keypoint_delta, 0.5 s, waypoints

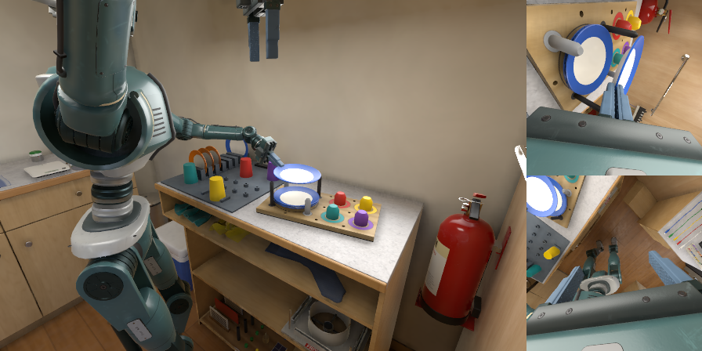R -1 -34 563, 0 100 0, 29 0 -96, 110. L 62 352 991, 60 46 -65, 31 -89 -34, 2. Base. Camera 1341, -1 37 93, 100 2 0

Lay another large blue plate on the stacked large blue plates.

R500500500 L500535501498503502501495499 B500500500
